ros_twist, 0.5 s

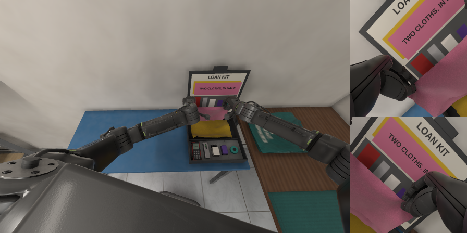R 640 -115 194, 30 14 -94, 87 36 33, 0, tips 13 33 103, 18 44 105, 3 45 104, -10 40 102, -23 41 92. L 586 63 195, 32 7 -94, -93 -18 -33, 0, tips 13 -34 103, 18 -44 105, 3 -44 105, -11 -40 102, -23 -41 92. Base. Head 16 54. Camera 124 19 747, 56 16 -82, 28 -96 0

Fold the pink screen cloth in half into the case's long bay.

right_twist: {linear: {x: 0.041, y: -0.048, z: -0.110}, angular: {x: 0.09, y: -0.22, z: 0.02}}
right_gripper: {position: 0.000}
right_thumb: {thumb_x: 0.000, thumb_y: 0.000, thumb_z: 0.000}
right_index: {index_x: 0.000, index_y: 0.000, index_z: 0.000}
right_middle: {middle_x: 0.000, middle_y: 0.000, middle_z: 0.000}
right_ring: {ring_x: 0.000, ring_y: 0.000, ring_z: 0.000}
right_little: {little_x: 0.000, little_y: 0.000, little_z: 0.000}
left_twist: {linear: {x: 0.039, y: -0.050, z: -0.111}, angular: {x: 0.04, y: -0.24, z: 0.02}}
left_gripper: {position: 0.000}
left_thumb: {thumb_x: 0.000, thumb_y: 0.000, thumb_z: 0.000}
left_index: {index_x: 0.000, index_y: 0.000, index_z: 0.000}
left_middle: {middle_x: 0.000, middle_y: 0.000, middle_z: 0.000}
left_ring: {ring_x: 0.000, ring_y: 0.000, ring_z: 0.000}
left_little: {little_x: 0.000, little_y: 0.000, little_z: 0.000}
cmd_vel: {linear: {x: 0.000, y: 0.000}, angular: {z: 0.000}}
head: {pan: 0.00, tilt: 0.00}
